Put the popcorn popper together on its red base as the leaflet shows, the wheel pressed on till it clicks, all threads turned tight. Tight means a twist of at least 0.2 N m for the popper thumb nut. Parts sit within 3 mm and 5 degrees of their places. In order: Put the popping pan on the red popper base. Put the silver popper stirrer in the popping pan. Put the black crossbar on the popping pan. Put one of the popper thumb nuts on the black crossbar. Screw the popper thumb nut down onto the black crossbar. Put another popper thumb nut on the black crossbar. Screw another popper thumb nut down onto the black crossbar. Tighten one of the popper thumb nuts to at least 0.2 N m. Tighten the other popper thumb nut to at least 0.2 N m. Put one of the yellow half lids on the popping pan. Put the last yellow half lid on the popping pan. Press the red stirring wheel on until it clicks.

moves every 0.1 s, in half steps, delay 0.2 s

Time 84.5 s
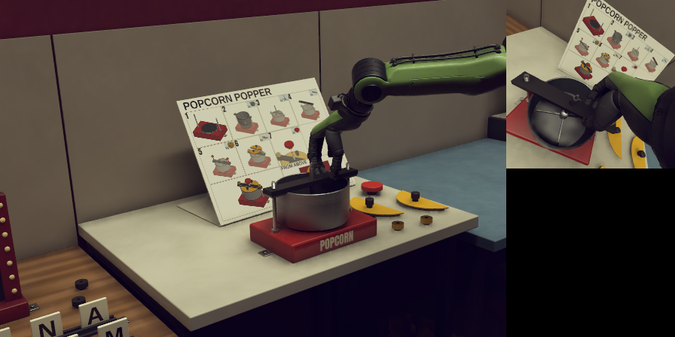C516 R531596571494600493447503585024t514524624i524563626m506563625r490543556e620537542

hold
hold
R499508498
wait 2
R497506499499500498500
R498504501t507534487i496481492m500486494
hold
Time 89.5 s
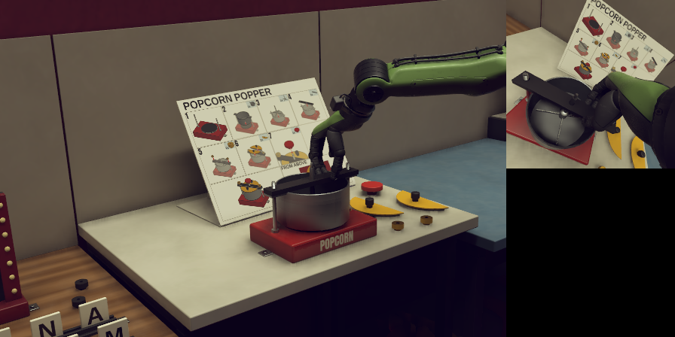C516 R532596571494600494447502585024t514525624i524563625m506564625r490543556e621538542

R499504492
hold
R499502492
R497500493
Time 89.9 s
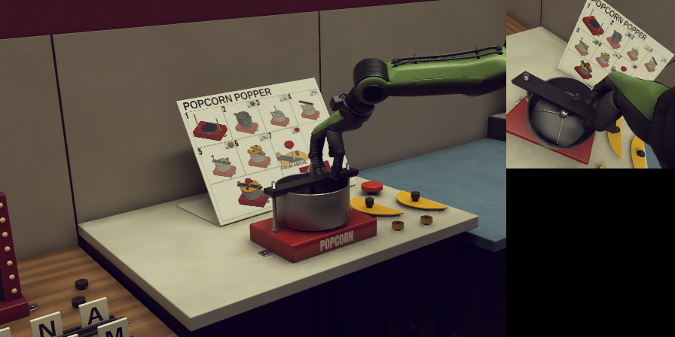C516 R532596571495600494447502585024t514525624i523563626m506564625r490543556e621538542

R498504494
R499506496
hold
R499508496
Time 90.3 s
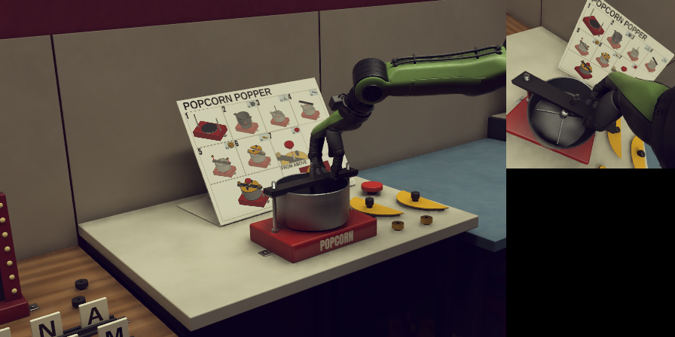C516 R532596571495600494447503585024t514525624i523563625m506564625r490543556e621538542

hold
R495504498
R494504496
R494502496498500501500
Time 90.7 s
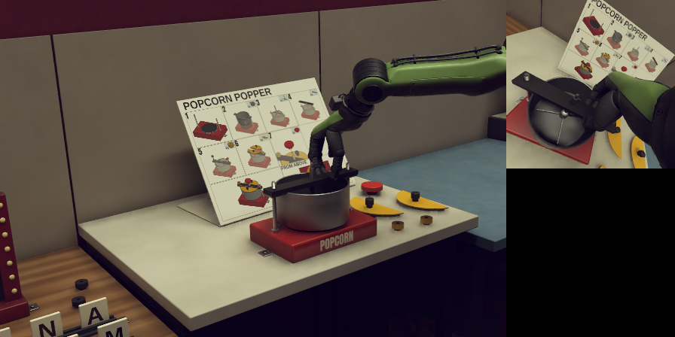C516 R532596571494600494447502585024t514525624i523563625m506564625r490543556e621537542

R493500498
hold
R497504499500500500500
hold
R497506499
hold
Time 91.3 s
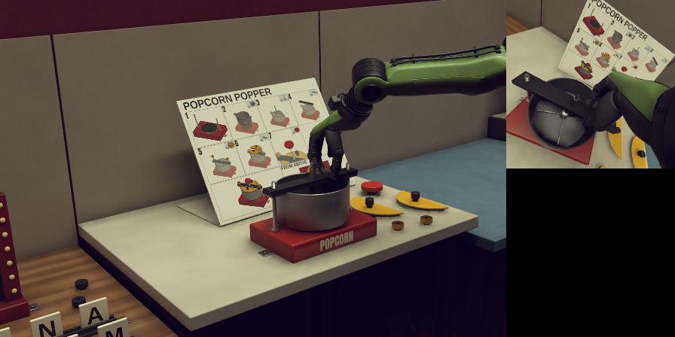C516 R531596571495600493447503585024t514525624i523563625m506564625r490543556e620537542

R497506499
R496504501
R493504503
hold
R497502503
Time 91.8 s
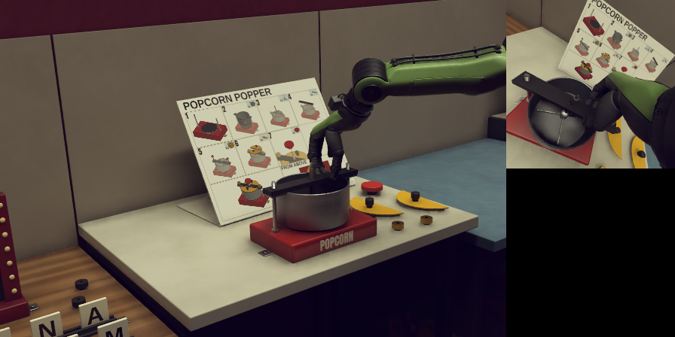C516 R531596571495600494447503585024t514525624i523563625m506564625r490543556e620537542

hold
R499502503
R498504501
R498506501
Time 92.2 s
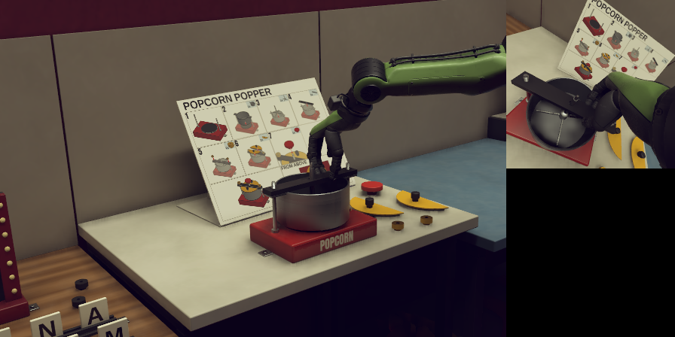C516 R531596572495600494447503585024t514524624i523563625m506563624r490543556e620537542

R500506500
R499506503
R500504504
R500504506
R502502506500502500500
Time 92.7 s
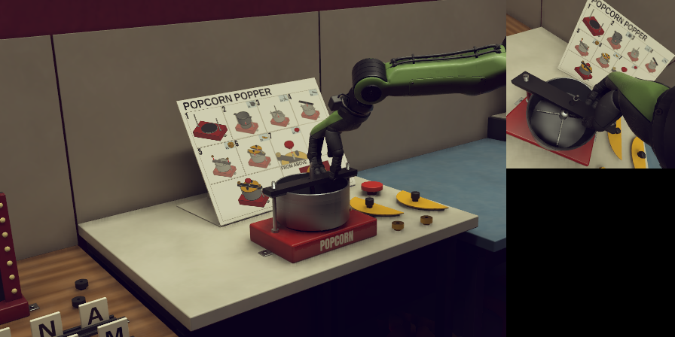C516 R531596572494600494447502585024t514524624i523563625m506563624r490543556e620537542

R503500507
R502502506
R501504504
R501506502
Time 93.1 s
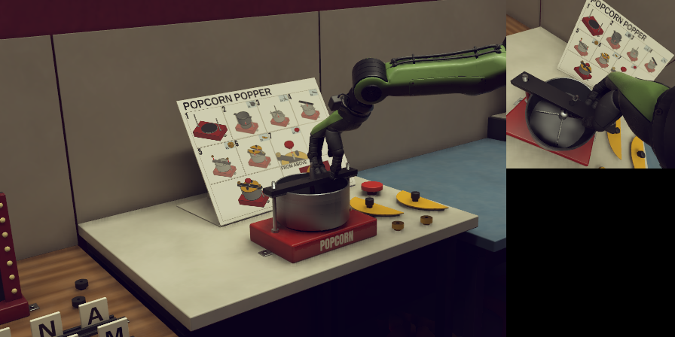C516 R532596572494600494447502585024t514524624i523562625m506563624r490543556e621537542

hold
R501508502
R501506502
R505504502
R506504504
R506504504
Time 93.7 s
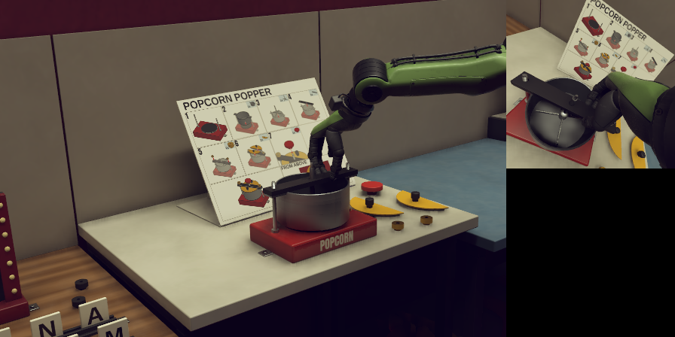C516 R532596572494600494447502585024t514524624i524563625m506563625r490543556e621537542

R507502502
R509502501
R509502501
R505500502
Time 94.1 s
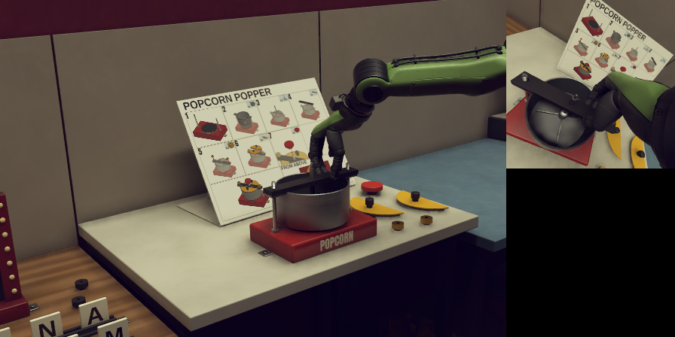C516 R532596572494600494447502585024t515524624i524563625m506563625r490543556e622538543

R503502503
R503504501
R503506501
R501508502
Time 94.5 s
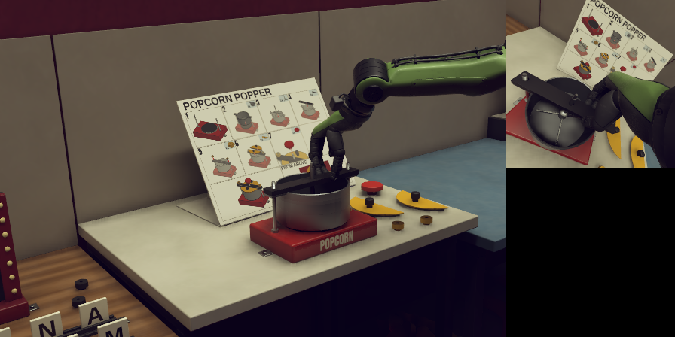C516 R532596572494600494447502585024t515524624i524563625m506563625r490543556e622538542

R503508501
R505508502
R506506500
R507504497
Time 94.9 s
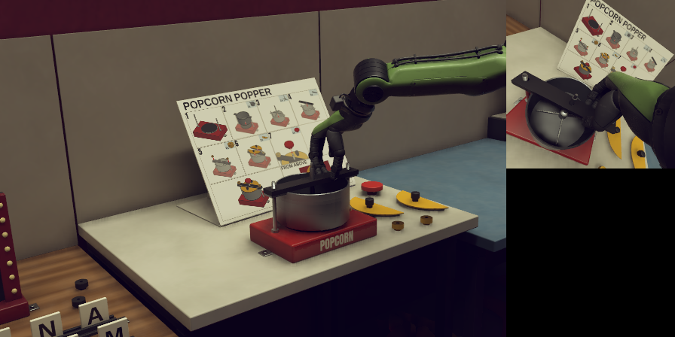C516 R532596572494600494447502585024t515524624i524563625m506563625r490543556e621538542

hold
R507502495
R506502498
R502504499499500498500
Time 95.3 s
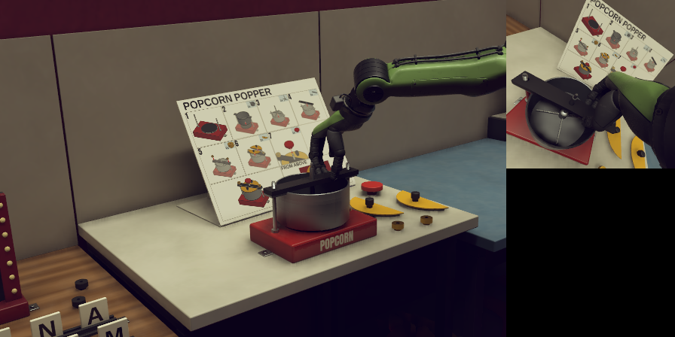C516 R532596571494600494447502585024t515525624i524563625m506564625r490543556e622538543

R502506499
R502508499
hold
hold
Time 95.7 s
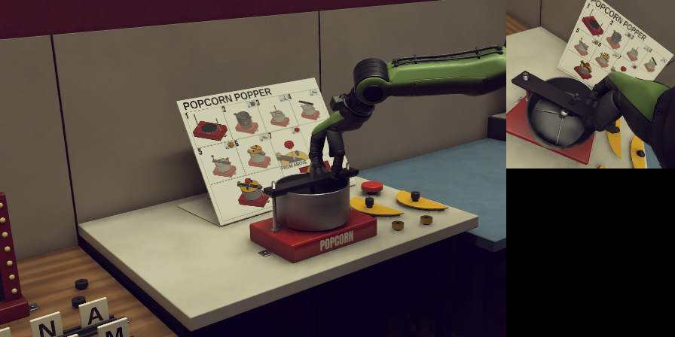C516 R532596571494600494447502585024t515525624i524563625m506564625r490543556e621538542

R500506496
hold
R502504493
R498502494
hold
R500504494
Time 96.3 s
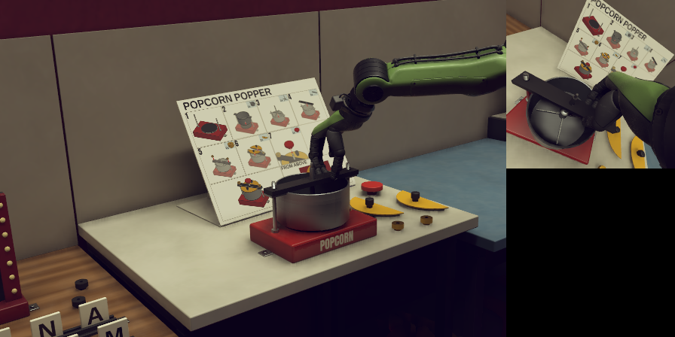C516 R532596571494600494447502585024t514525624i524564626m506564625r490543556e622538542

R502504495
hold
hold
R500500496500498500500
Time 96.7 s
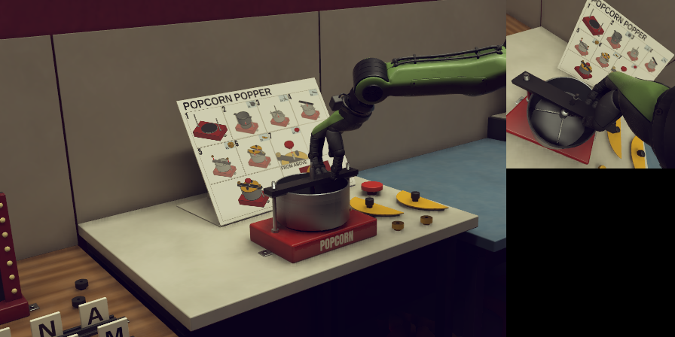C516 R532596571494600494447502585024t514525624i524564626m506564625r490543556e621538542

R500502494
R500502494500498500500
hold
hold
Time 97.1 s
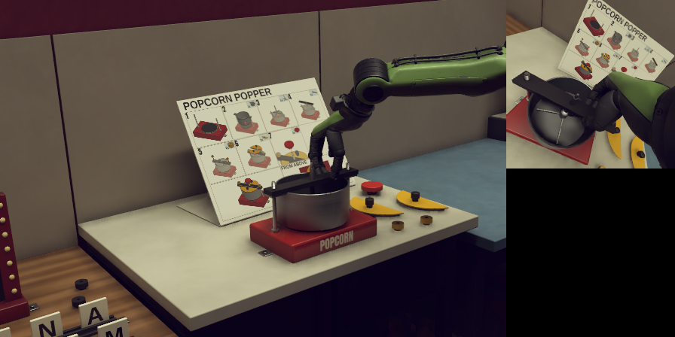C516 R532596571494600494446502584024t514525624i523564626m506564625r490543556e622538542

R499498498
hold
hold
hold
R502498499500500500500
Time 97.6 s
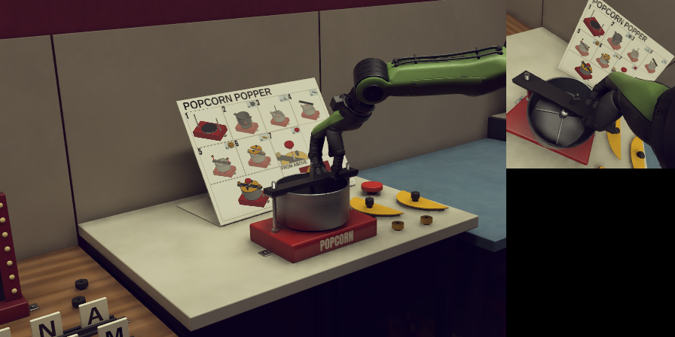C516 R532596571495600494446502584024t514525624i523563626m506564625r490543556e622538542

hold
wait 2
R499500498t503524493i498486495m500490496
Rt501507499i499496499m500497499
Rt500499500i500501500m500501500
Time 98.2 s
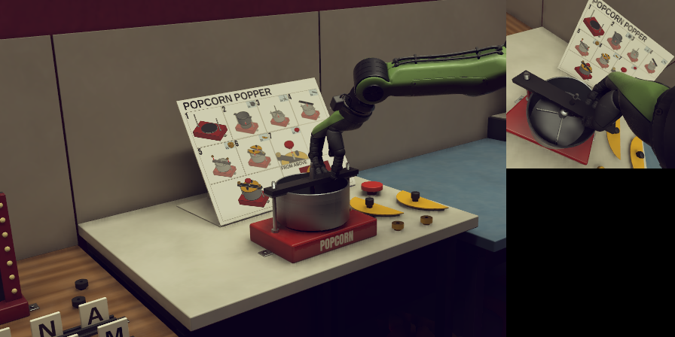C516 R532596571495600495446502584024t515525624i523564626m506564625r490543556e622538542

Rt500498500i500502500m500502500
Rt500498500i500503500m500503500
Rt501497500i500505500m500504500
Rt501493500i500511500m500510500r500498505
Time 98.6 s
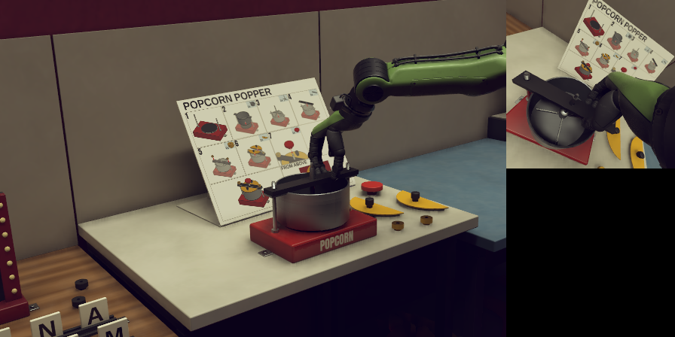C516 R532596571495600494446502584028t514522624i523565626m506566625r490543556e622538542

Rt501495500i500509500r500499505
Rr500500506
Rt500501500r500499506
Rt500501500
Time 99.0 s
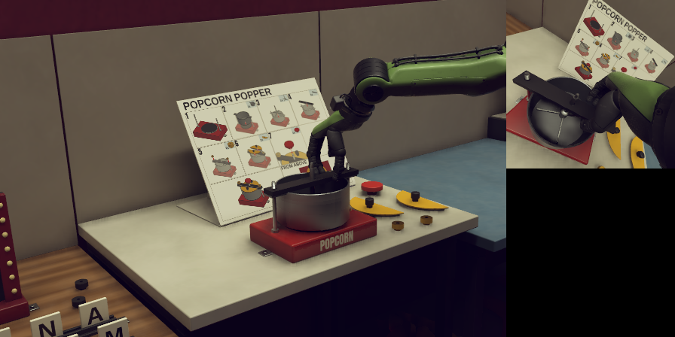C516 R532596571495600494446502584044t515517624i523576626m506576625r490541560e622538542

hold
Rr500500501
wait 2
R499488496500502500500
R500474496500506500500
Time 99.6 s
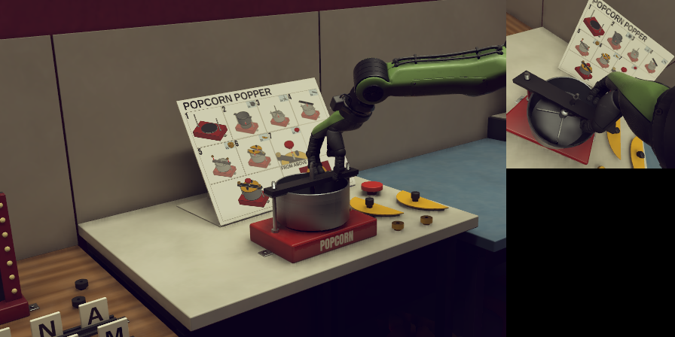C516 R532596571495600494446502584044t515517624i523577626m506577625r490540566e622538542

R500458496500508500500
R501454497500510500500
R500456500500510500500
R500464500500508500500
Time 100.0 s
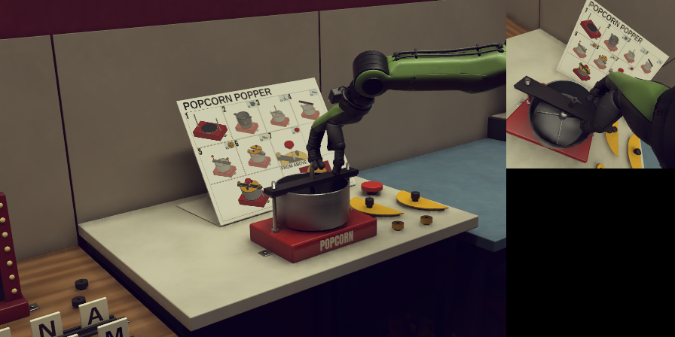C516 R532590570494600494449502586044t515517624i523577626m506577625r490540566e622537543

R500480500
hold
R500500500
hold
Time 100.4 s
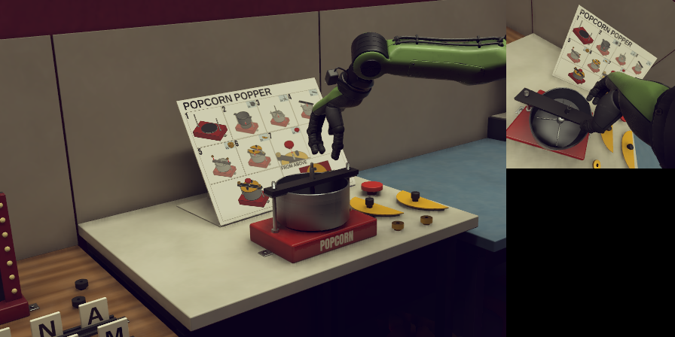C516 R532584571494600495453502588044t515517624i523577626m506577625r490540566e621536544

hold
Rt500497501i500504501m500495498
Rt499488501i497514501m499480487
Rt500478500i495523499m499472472
Rt500476498i494523497m500475459
Rt500482497i494514497m501488465
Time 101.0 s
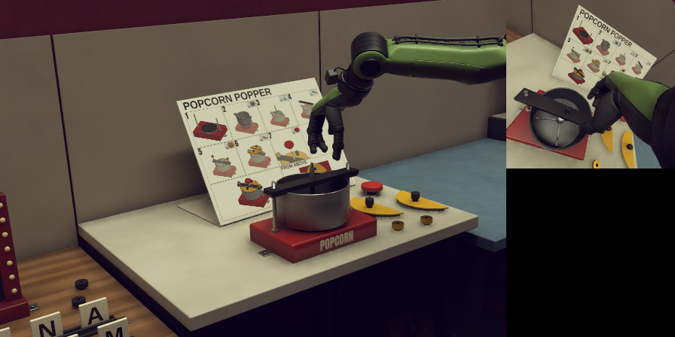C516 R532584571494600495453502588050t515510626i522587627m505562616r490540566e621536544

Rt500491498m501496483
Rm500499494
Rm500500497
hold
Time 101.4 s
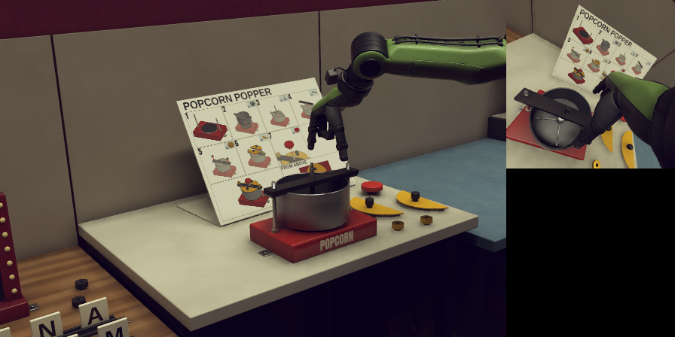C516 R532584571494600495453502588072t515488623i515605624m506543577r490540566e621536544

R500496500t500504501i500497501
R503476501503502501500t500512502i500489502
R505458507505504502500t500512501i500485501
R513458517509498507500t500513500i500487500
R521470522516488513500t500510500i500490500
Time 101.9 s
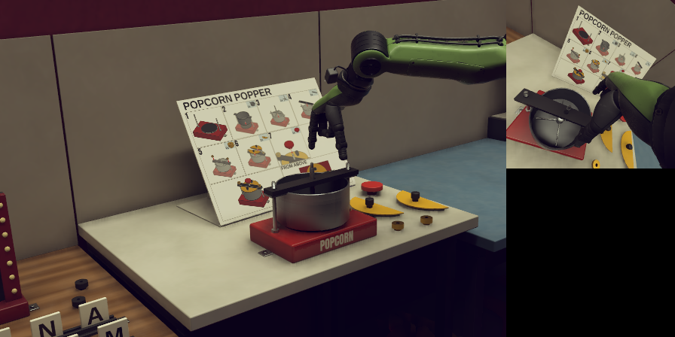C516 R532580571493600496454501589060t515496625i515597626m506544575r490540566e622536546

R522488519518480515500t500512500i500489500
R522504513518474513500t500506500i500495500
R519516506515472511500t500504500i500495500
R519520499513470512500t500503500i500497500
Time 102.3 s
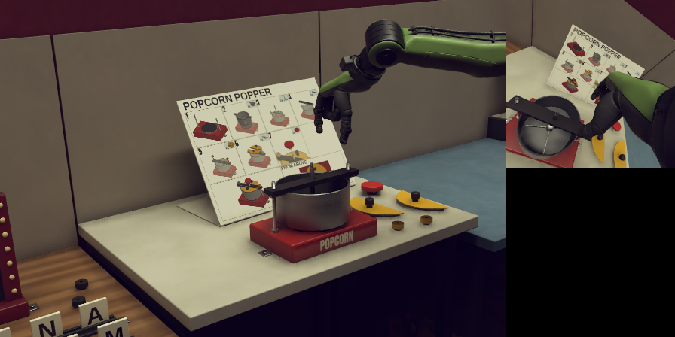C516 R536575575485599505446487583038t515510625i515582625m506544575r490540566e633537553

R521522492512468510500
R523524487512468508500t500503500
R523526483509468507500t501506499i501492499m500500499
R526530479507468508500t500502500i500499500m500500499
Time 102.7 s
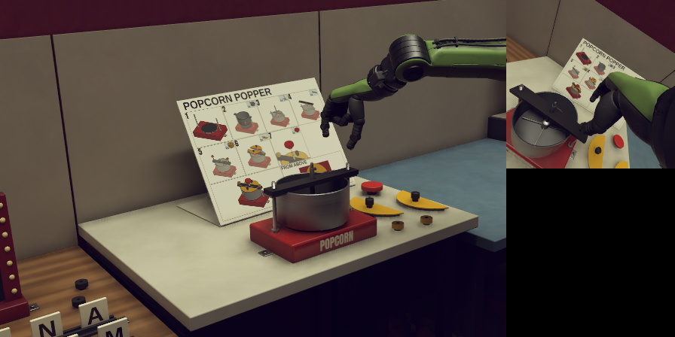C516 R539579576476597510433476570033t515513625i515579625m506544575r490540566e642537557

R530532476505466509500i500502500m501500500
R534532472505466507500t500498500m500500501
R537532469503466507500t500499500
R541534467502466506500
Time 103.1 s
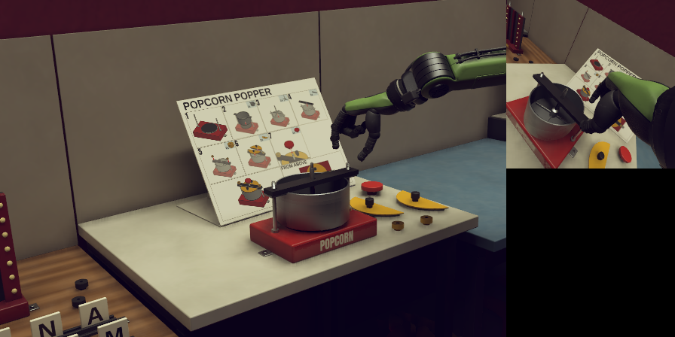C516 R545585571468594509418468548030t515516624i515577625m506544574r490540566e655536562

R547536465502466506500
R549536465500468506500
R554536467498468507500
R557538470498470507500
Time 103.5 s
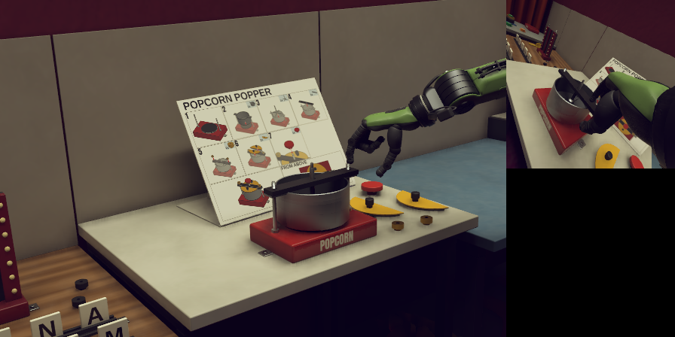C516 R552592565463593503411464529031t515515624i515578625m506544575r490540566e662535564

R558540472498474507500
R557544476496478508500
R555552482496482508500
R549556488498488507500
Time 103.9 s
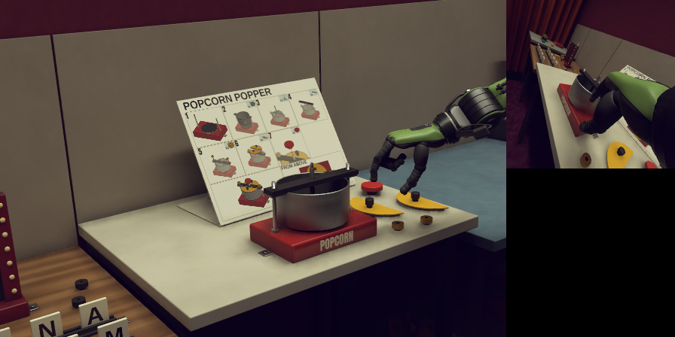C516 R563600558459591494409459510031t515515624i515578625m506544575r490540566e671534564

R535554491500496504500
R518546496499502503500
R506528498
hold
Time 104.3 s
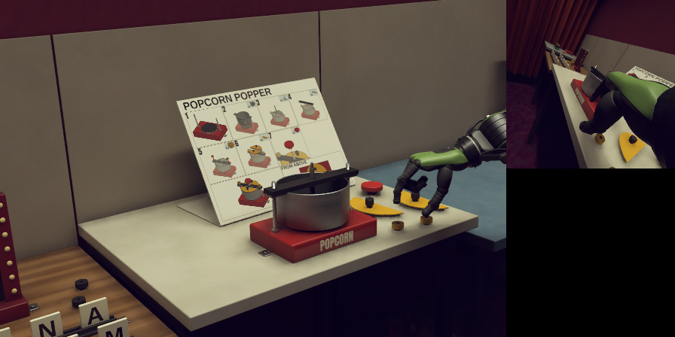C516 R573611555455589489411455502031t515515624i515578625m506544575r490540566e675538559

hold
hold
B500500499
B500500489
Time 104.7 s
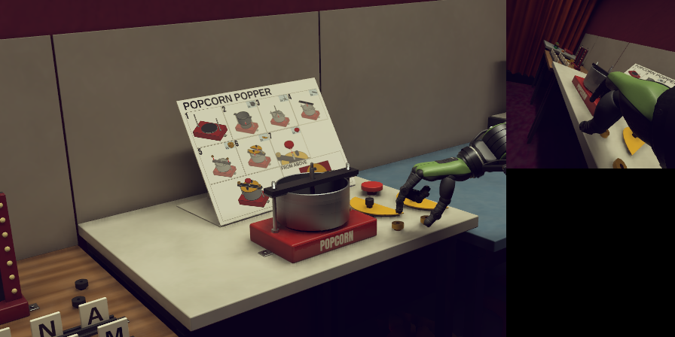C516 R574614555454588489411454503031t515515624i515578625m506544575r490540566e675540556

B500500471
B500500454
R503500503 B500500447
B500500451
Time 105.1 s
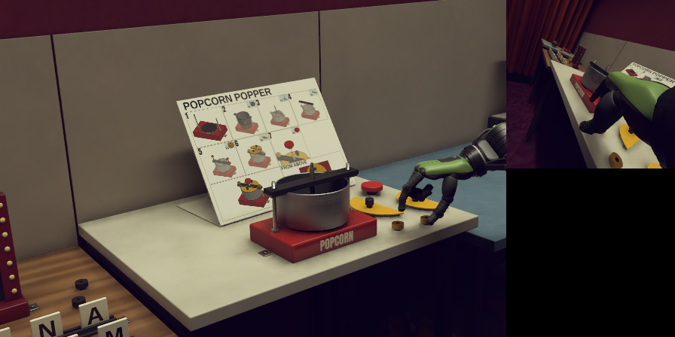C516 R578614561454588491411455508031t515515624i515578625m506544575r490540566e681540557

B500500465
R497500497 B500500484
R496500495
hold
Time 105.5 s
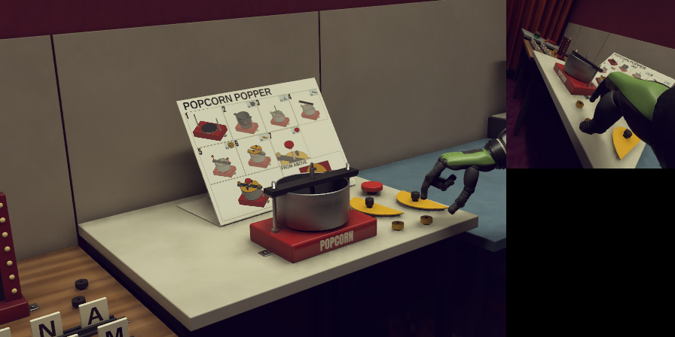C516 R592614574453588497413454519031t515515624i515578625m506544575r490540566e691540557

hold
hold
R500500500
R493504505499506496500
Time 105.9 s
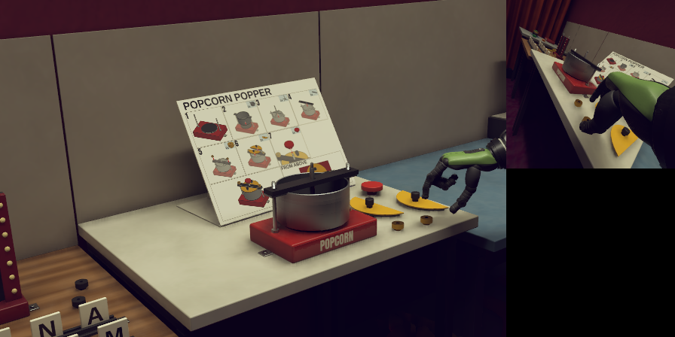C516 R591614573453588497413455519031t515515624i515578625m506544575r490540566e691540557

R486508509498512490500
R483512513497518486500
R481512513498522484500
R480510514497524482500
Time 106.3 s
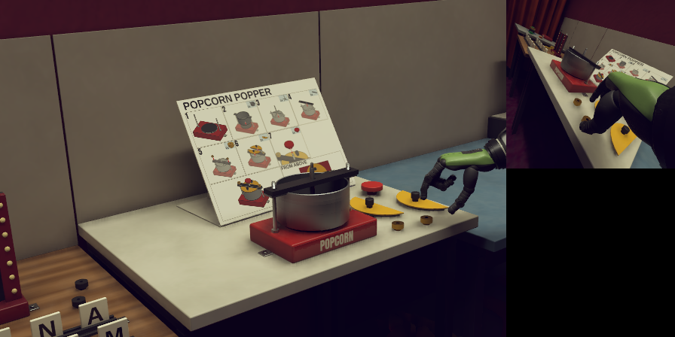C516 R590616575457590499412459524031t515515624i515578625m506544575r490540566e689541556

R481510513497526480500
R483508513495526481500
R487504511495526481500
R489502511495526481500
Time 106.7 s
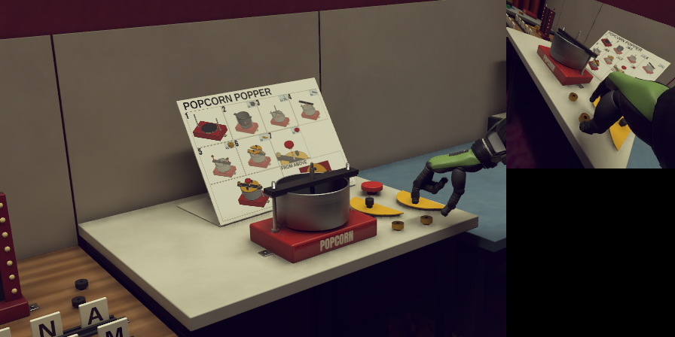C516 R587618577468595502413470538031t515515624i515578625m506544575r490540566e685543554

R490500508496526482500
R493500505495526481500
R496500501495526481500
R497502499495526481500
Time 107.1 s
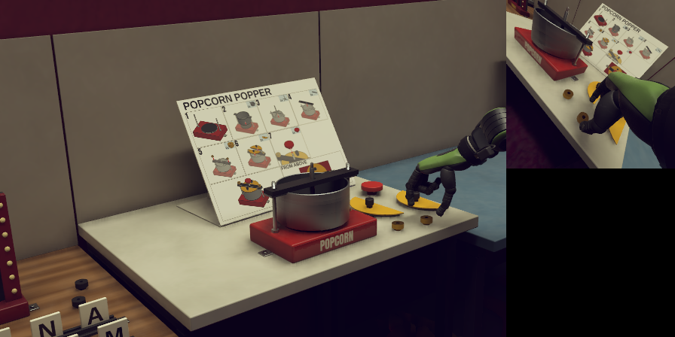C516 R585619579483599504420484557031t515515624i515578625m506544575r490540566e679545552

R499504498495524481500
R501516497497514486500
R501528497497504493500
R502530499499496496500
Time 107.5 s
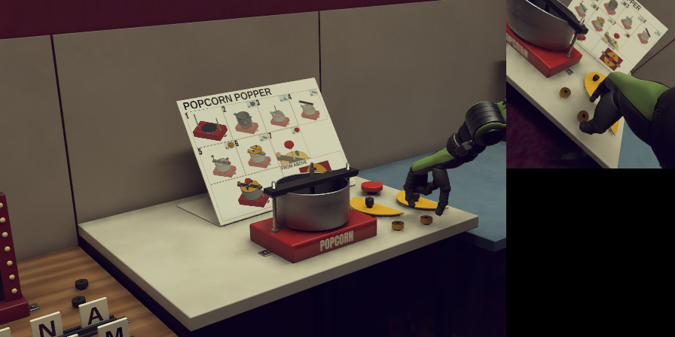C516 R585620579497600501430497571031t515515624i515578625m506544575r490540566e673547550

R500524500
R500516500500496500500
R500506500
hold
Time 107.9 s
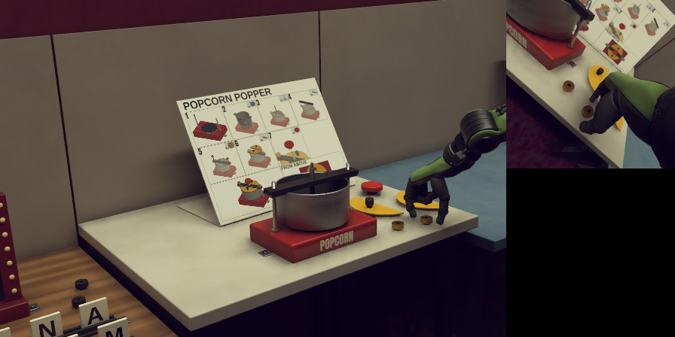C516 R585625579500600500429500570031t515515624i515578625m506544575r490540566e670549548

hold
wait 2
Rt500505500i500495500
hold
Rt500505500i500495500
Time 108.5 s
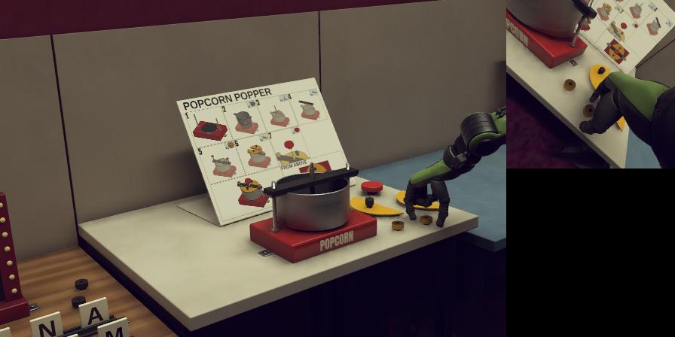C516 R585626579500600500428499570029t515516624i515577625m506544575r490540566e670549548

Rt500504500i500496500
Rt500504500i500496500
Rt500504500i500496500
Rt500504500i500496500
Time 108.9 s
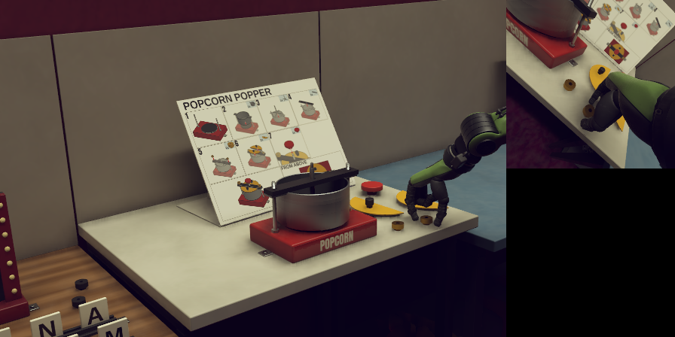C516 R585626579500600501428499570021t515522624i515572625m506544575r490540566e670549548

Rt500504500i500496500
Rt500505500i500495500
Rt500505500i500495500
Rt500505500i500495500
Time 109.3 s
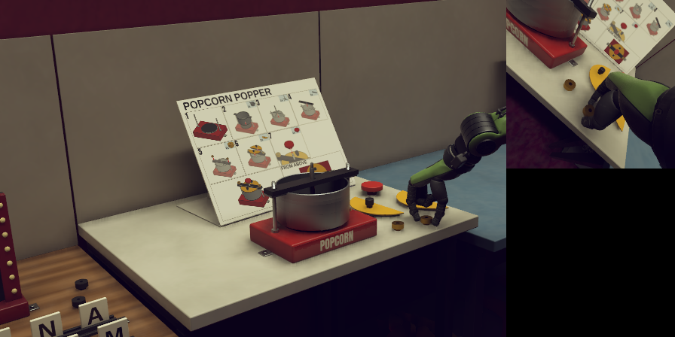C516 R585626579500600501428499570014t515526625i516567625m506544575r490540566e670549548

Rt500502499i500498499
Rt500506498i500494498m500500498r500500499
Rt501509497i501491497m500500497r500500497
Ri501492498m500500497
Rt501507499i501494499m500500497r500500497
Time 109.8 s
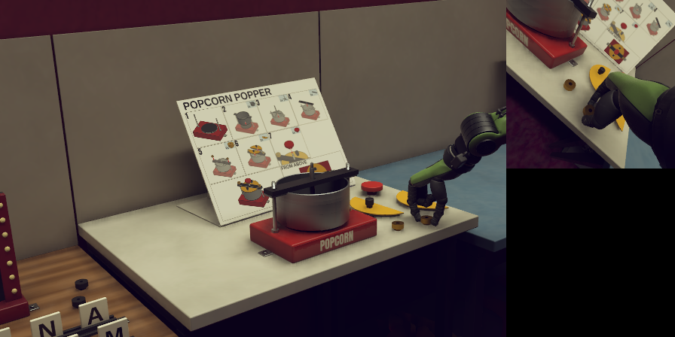C516 R585626579500600500428500570011t515528624i515565625m506544574r490540565e670549548

Rt500504499i500496499m500500497r500500497
Rm500500497
Rt500504499i500496499m500500497r500501498
R500494500500502500500
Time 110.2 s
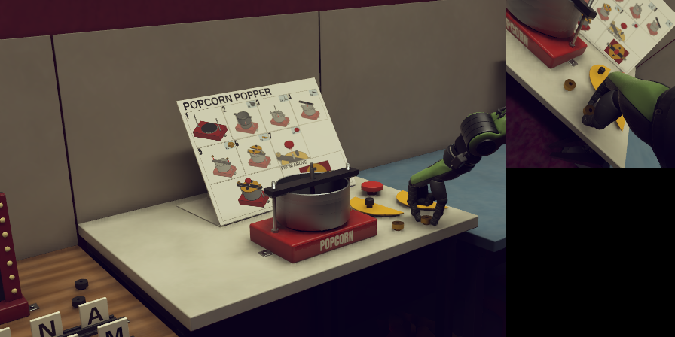C516 R585626579500600500428499570011t515528624i515565625m506544570r490540561e670549548

R500482500500504500500
R500472500500506500500
R500464500500508500500
R496456500500508500500
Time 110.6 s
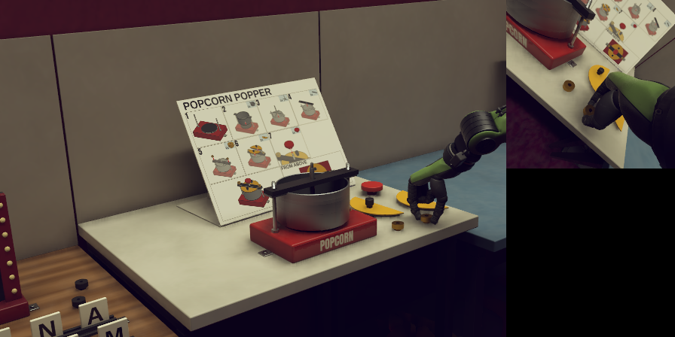C516 R585623579500600501430499571012t515528624i515565625m506544567r490541560e671548549

R485444501502510499500
R468434501502510499500
R448424503502510499500
R437420504502508499500
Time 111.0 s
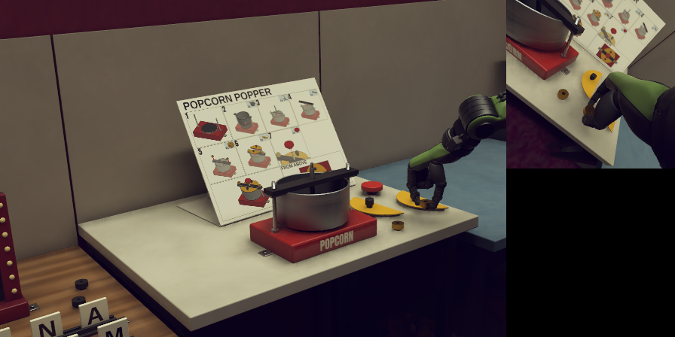C516 R583613579500600501434499576012t515528624i515565625m506544567r490541560e671546552

R432418506503506501500
R434420506502506499500
R435418503502504499500
R437416502502504499500
